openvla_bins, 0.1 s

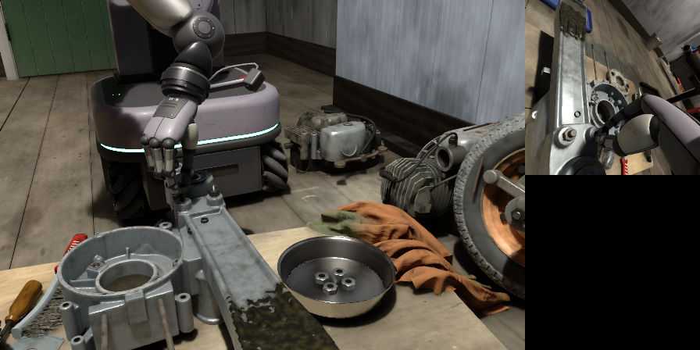R -109 12 609, 4 92 38, -42 36 -83, 3, tips 14 28 105, 13 50 105, 5 37 58, -8 33 51. Camera 465, -4 -92 -39

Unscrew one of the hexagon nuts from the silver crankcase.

128 128 128 127 90 112 1 128 128 128 128 128 128 128 128 128 128 128 128
